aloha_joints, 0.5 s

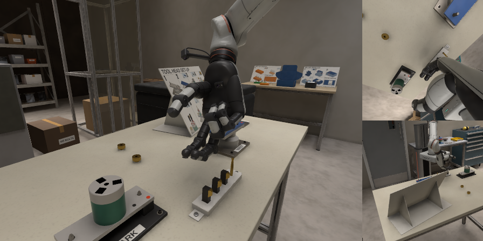R joints 45 39 79 -9 108 25, 549 -254 157, 22 92 -31, -28 -25 -93, 80, tips 21 16 177, 34 117 178, 9 117 178, -14 57 94, -30 56 84. Torso joints 538. Base. Camera 417 90 296, 36 -88 -30, -93 -38 0
[0.789, 0.681, 1.376, -0.166, 1.884, 0.432, 0.59, 0.021, 0.016, 0.177, 0.034, 0.117, 0.178, 0.009, 0.117, 0.178, -0.014, 0.057, 0.094, -0.030, 0.056, 0.084, 0.538, 0.000, 0.000, 0.000]

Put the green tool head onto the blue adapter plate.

[0.854, 0.648, 1.600, 0.301, 1.608, -0.102, 0.58, 0.021, 0.016, 0.177, 0.034, 0.117, 0.178, 0.009, 0.117, 0.178, -0.014, 0.058, 0.094, -0.030, 0.056, 0.085, 0.538, 0.000, 0.000, 0.000]
